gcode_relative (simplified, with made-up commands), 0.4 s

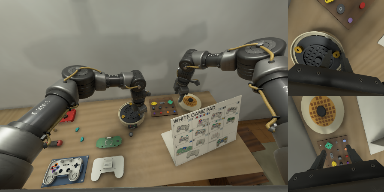R 636 -258 134, 0 0 -100, -99 -11 0, 64. L 543 5 76, 0 0 -100, -85 -52 0, 28. Base. Camera 155 -29 704, 65 1 -76, -1 -100 -2

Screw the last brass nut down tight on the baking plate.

T2 G91 G1 X-0.5 Y-0.2 Z0.3 A0.2 B0.3 C36.1 S0.0
